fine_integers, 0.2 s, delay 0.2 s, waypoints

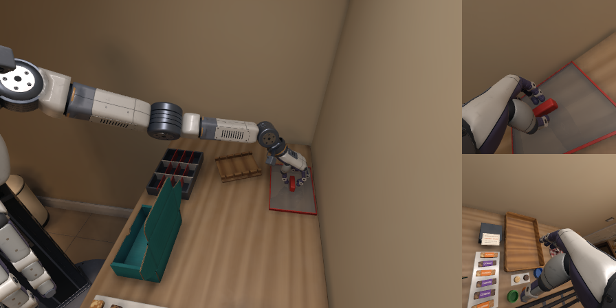R 513 90 456, 0 0 -100, 100 0 0, 96, tips 15 -12 123, 21 106 124, 4 106 125, -13 107 122, -28 104 102. L 527 770 36, 4 3 -100, -84 -54 -5, 28, tips 15 -25 125, 24 -67 126, 7 -69 125, -10 -40 66, -21 -39 59. Base. Camera 778 139 721, -50 57 -65, 75 66 0
51313,9047,45640,22216,22212,-1,9600,1494,-1202,12307,2111,10563,12425,394,10632,12533,-1255,10667,12163,-2814,10435,10223,52673,76973,3590,-27226,14765,-377,2772,1506,-2544,12459,2359,-6720,12554,659,-6912,12497,-972,-3984,6581,-2115,-3860,5925,0,0,0

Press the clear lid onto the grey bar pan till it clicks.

51302,9046,45648,22213,22216,0,9600,1492,-1200,12307,2112,10562,12425,393,10631,12533,-1256,10666,12164,-2815,10434,10224,52724,76971,2591,-27208,14758,-370,1349,1514,-3330,12460,2362,-5808,12559,658,-6277,12498,-978,-3990,6538,-2092,-3872,5884,-7,10,-7
